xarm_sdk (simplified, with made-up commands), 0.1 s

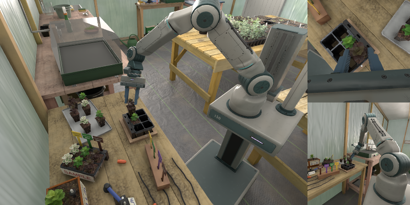R 479 -374 137, 44 32 -84, 58 -81 0, 36. Camera 861 200 682, -53 -57 -63, -74 67 1
arm.set_servo_cartesian([479.5, -374.4, 136.5, -179.8, -32.6, 35.6])
arm.set_gripper_position(281)

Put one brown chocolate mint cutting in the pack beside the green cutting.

arm.set_servo_cartesian([479.5, -374.4, 125.4, -179.8, -32.6, 34.6])
arm.set_gripper_position(261)
